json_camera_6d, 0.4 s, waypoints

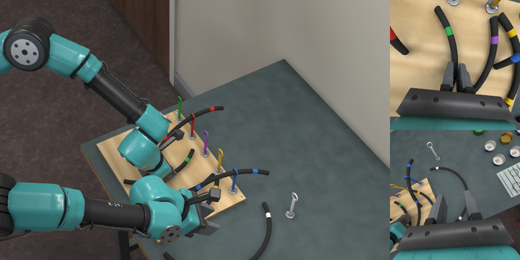R 31 213 1532, 66 34 67, 23 76 -61, 38. L -76 121 1833, 38 38 84, 49 68 -54, 11. Camera 2328, 3 -64 -77
{"right": {"position": [0.031, 0.213, 1.532], "rotation": [0.714, -0.558, -0.424, 0.229, 0.758, -0.611], "gripper": 0.038}, "left": {"position": [-0.076, 0.121, 1.833], "rotation": [0.780, -0.621, -0.072, 0.495, 0.684, -0.536], "gripper": 0.011}}

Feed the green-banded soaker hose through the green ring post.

{"right": {"position": [0.031, 0.213, 1.533], "rotation": [0.714, -0.558, -0.424, 0.230, 0.758, -0.611], "gripper": 0.038}, "left": {"position": [-0.081, 0.107, 1.830], "rotation": [0.780, -0.621, -0.072, 0.494, 0.684, -0.537], "gripper": 0.000}}
